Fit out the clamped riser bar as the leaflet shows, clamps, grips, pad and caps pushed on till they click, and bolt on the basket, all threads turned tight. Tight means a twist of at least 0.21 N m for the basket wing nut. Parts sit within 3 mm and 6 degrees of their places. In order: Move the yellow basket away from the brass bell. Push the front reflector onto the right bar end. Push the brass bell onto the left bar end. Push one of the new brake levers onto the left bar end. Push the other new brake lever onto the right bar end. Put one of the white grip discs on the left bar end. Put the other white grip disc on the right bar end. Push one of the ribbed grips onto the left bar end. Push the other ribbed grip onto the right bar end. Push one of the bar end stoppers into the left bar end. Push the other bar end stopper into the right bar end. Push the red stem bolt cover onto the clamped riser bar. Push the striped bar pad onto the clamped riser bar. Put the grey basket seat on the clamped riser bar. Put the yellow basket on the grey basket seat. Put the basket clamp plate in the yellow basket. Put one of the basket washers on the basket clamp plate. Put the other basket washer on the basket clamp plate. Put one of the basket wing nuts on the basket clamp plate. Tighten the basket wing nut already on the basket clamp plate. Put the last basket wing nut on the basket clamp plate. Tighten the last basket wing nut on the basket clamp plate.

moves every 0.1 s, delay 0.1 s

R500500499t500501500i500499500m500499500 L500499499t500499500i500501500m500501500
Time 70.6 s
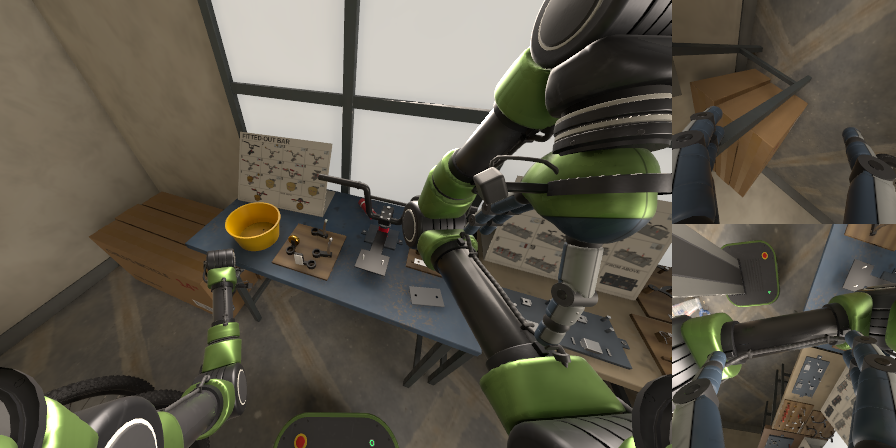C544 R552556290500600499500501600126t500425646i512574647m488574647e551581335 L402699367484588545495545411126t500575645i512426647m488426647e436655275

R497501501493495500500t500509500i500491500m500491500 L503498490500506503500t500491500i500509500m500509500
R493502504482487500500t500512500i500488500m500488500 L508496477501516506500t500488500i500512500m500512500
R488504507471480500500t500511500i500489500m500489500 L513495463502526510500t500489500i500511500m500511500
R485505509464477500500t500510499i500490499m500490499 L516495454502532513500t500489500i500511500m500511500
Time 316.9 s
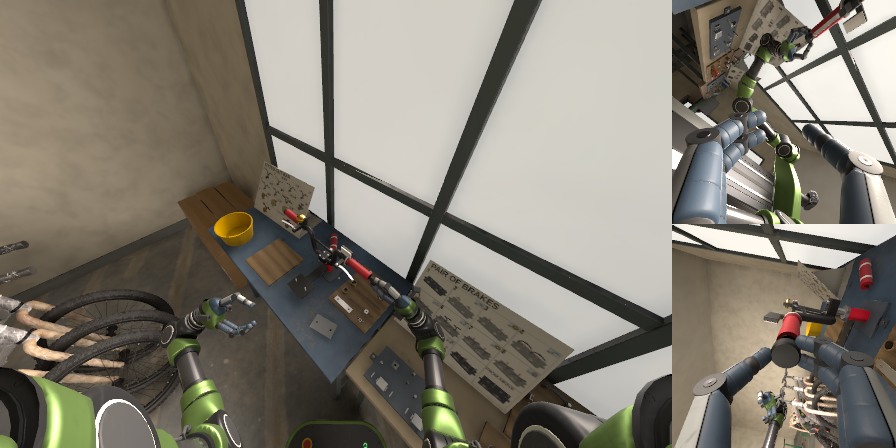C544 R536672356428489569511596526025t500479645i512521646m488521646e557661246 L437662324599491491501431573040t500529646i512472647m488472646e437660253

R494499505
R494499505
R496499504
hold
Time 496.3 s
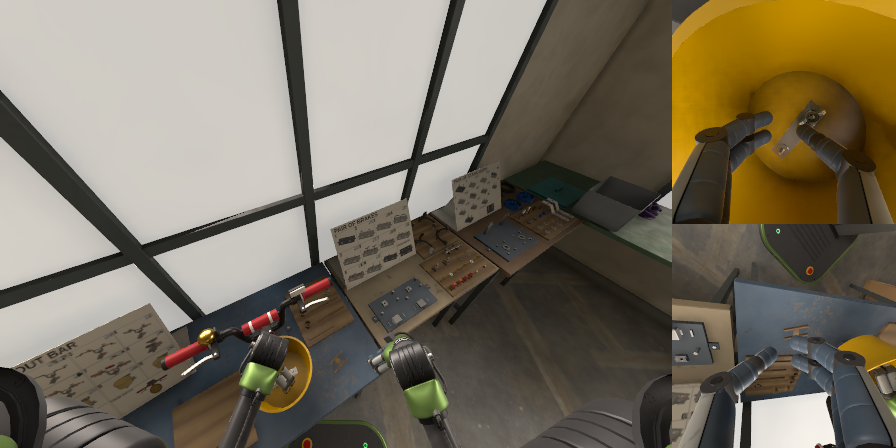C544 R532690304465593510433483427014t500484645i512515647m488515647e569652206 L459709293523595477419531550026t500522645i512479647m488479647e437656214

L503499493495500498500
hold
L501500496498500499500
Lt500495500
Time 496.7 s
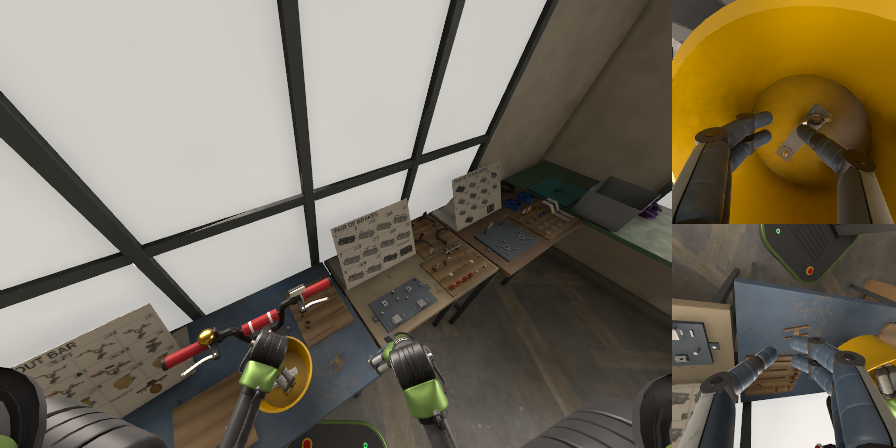C544 R532690303465593510433482427014t500484645i512515647m488515647e569652206 L459709291524593474420534549026t500523645i512479647m488479647e438656214

hold
hold
Lt500495499
L500500496499500500500
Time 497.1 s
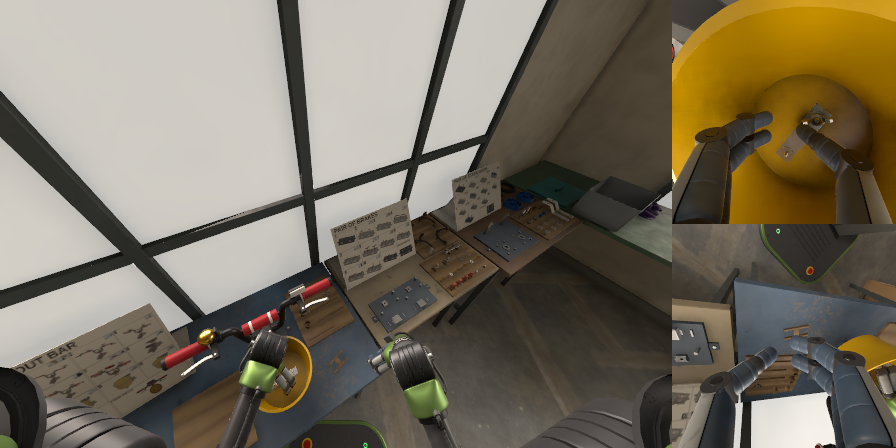C544 R532690304465593510433483427014t500484645i512515647m488515647e569652206 L459709291525593474420535549026t500522646i512479647m488479647e438656214

L500500495498500500500
L500500494497500500500
Lt500496498
hold
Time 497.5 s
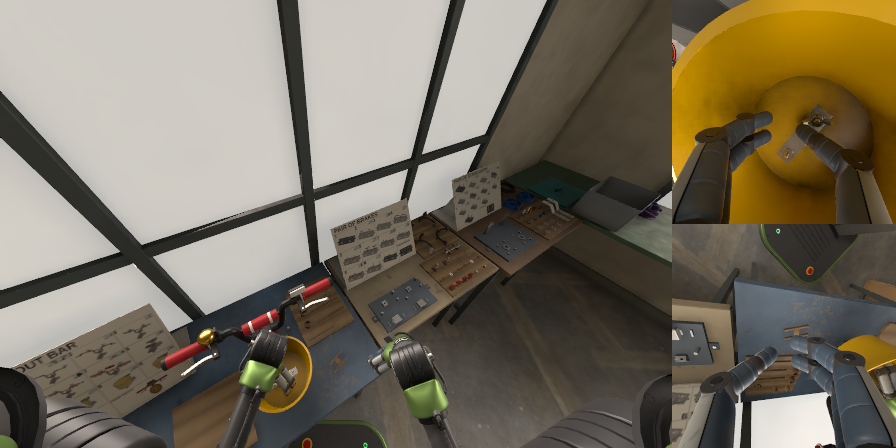C544 R532690303465593510433482427014t500484645i512515647m488515647e569652206 L459709291525593472420536548025t500522646i512479647m488479647e438656214

hold
hold
L500500495498500500500
L499500494497500500500t500496499
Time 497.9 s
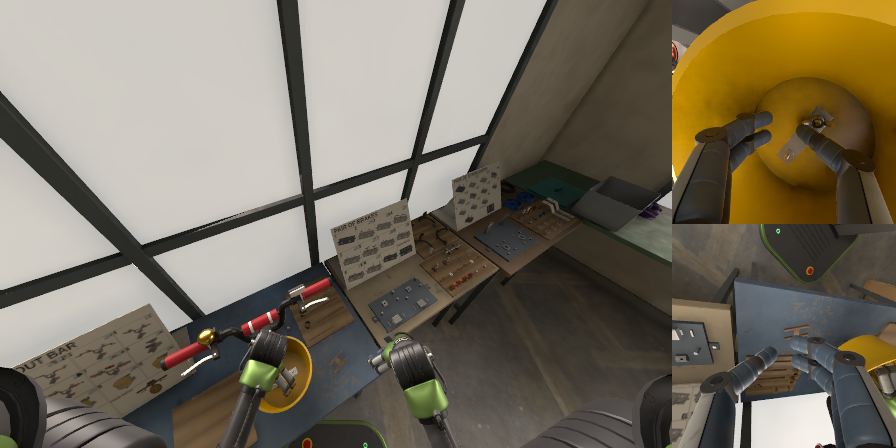C544 R532690303465593510433482427014t500484645i512515647m488515647e569652206 L459709290525593472420536548025t500522645i512479647m488479647e438656214

hold
hold
L500500495
Lt500497499
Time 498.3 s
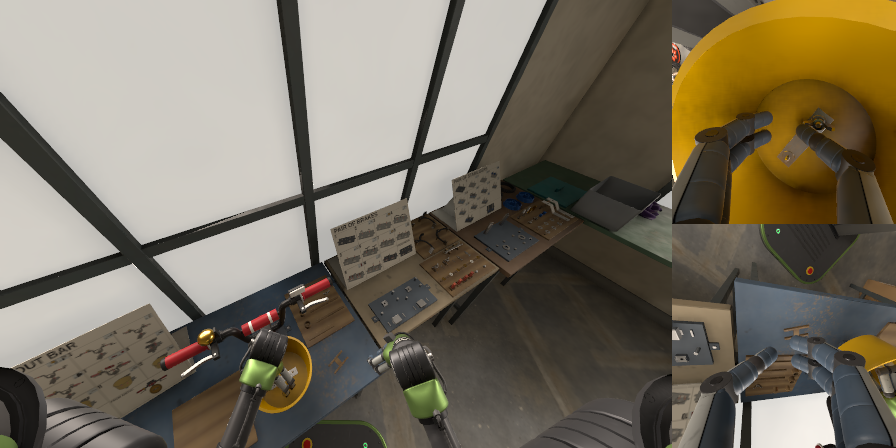C544 R532690303465593510433482427014t500484645i512515647m488515647e569652206 L459709290525592470420537548025t500522645i512479647m488479647e438656215

hold
hold
L499500494498499501500
L498500493497499501500
